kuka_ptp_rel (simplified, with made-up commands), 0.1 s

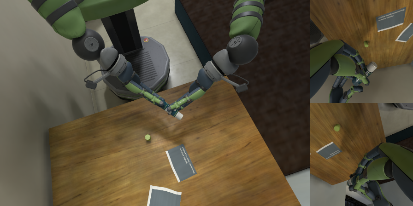R joints -26 48 -14 100 74 16 97, 739 53 243, 77 59 -24, -35 8 -93, 24, tips 15 20 147, 23 59 144, 6 58 144. L joints 41 79 71 76 137 -54 -54, 770 82 236, 27 -96 1, 18 6 98, 20, tips 16 -26 147, 23 -61 144, 6 -61 144. Torso joints 517. Camera 934 27 720, -38 2 -93, 30 95 -10

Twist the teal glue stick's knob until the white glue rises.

R: GRIP(8.9)
R: SET_thumb({thumb_x 0.0, thumb_y 3.2, thumb_z 0.0})
R: SET_index({index_x 0.2, index_y -2.7, index_z 0.3})
R: SET_middle({middle_x 0.0, middle_y 3.9, middle_z -0.8})
L: GRIP(5.0)
